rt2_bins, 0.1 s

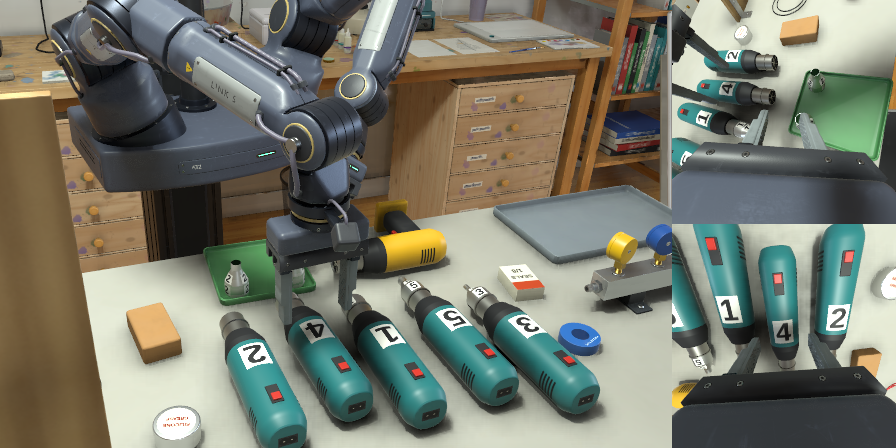R 665 -113 90, 0 0 -100, -12 -99 0, 69. L 511 -42 92, 32 -60 -73, -93 -4 -37, 45. Camera 1245 -460 574, -74 47 -48, 52 85 4

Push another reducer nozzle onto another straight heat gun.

0 128 128 128 128 128 128 96 126 127 127 116 137 143 152
